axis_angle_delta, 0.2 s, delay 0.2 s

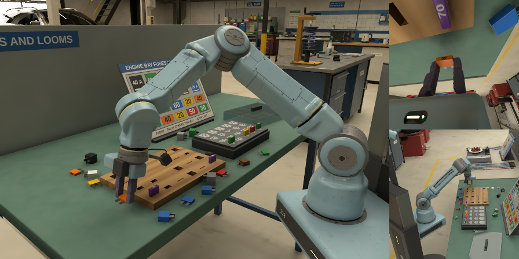R 617 30 47, 16 13 -98, -67 74 -1, 28. Base. Camera 576 676 429, -16 -93 -33, -99 17 0

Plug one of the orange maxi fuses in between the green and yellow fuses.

position: -2.7 -8.2 1.2; rotation: 0.00 0.01 -1.00 12.5; gripper: 1.9
base: 0.0 0.0 0.0
